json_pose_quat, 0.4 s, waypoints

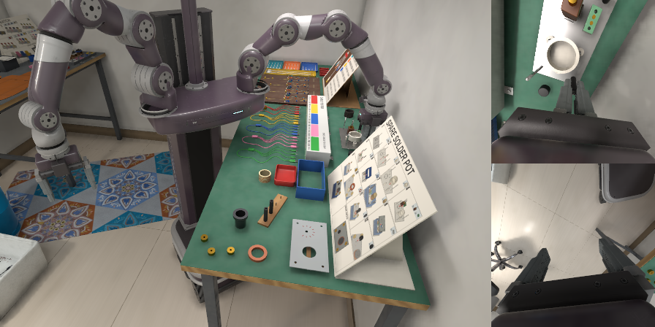R 239 -499 940, 0 0 -100, 0 100 0, 94. L 356 552 856, 0 0 -100, 50 87 0, 11. Base. Camera 1022 -396 1482, -70 40 -58, 50 87 0
{"right": {"position": [0.239, -0.499, 0.940], "rotation": [0.001, 0.000, -1.000, 0.000], "gripper": 0.094}, "left": {"position": [0.356, 0.552, 0.856], "rotation": [0.001, -0.258, -0.966, -0.001], "gripper": 0.011}, "base": [0.000, 0.000, 0.000]}

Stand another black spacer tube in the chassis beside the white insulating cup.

{"right": {"rotation": [0.001, 0.000, -1.000, -0.001]}, "left": {"position": [0.356, 0.553, 0.848], "rotation": [-0.003, -0.258, -0.966, -0.002], "gripper": 0.026}}
